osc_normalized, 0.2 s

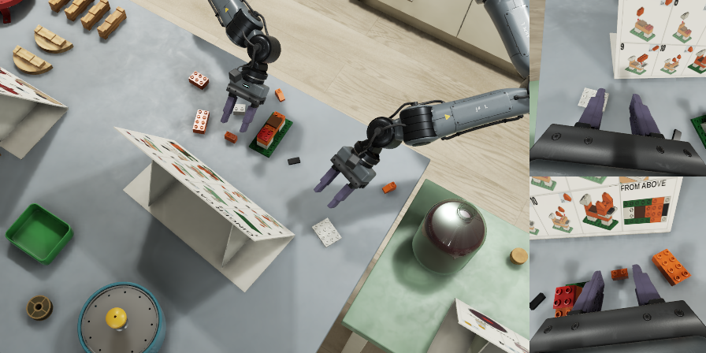R 522 -117 55, 74 4 -67, 4 -100 0, 48. L 595 202 103, 71 -27 -66, -35 -94 0, 42. Camera 1224 421 1484, -38 -24 -89, -54 84 0

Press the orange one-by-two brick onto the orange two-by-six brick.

[0.000, 0.000, 0.000, 0.000, 0.000, 0.000, -0.01, 0.064, 0.176, -0.018, 0.002, 0.000, -0.079, 0.12]
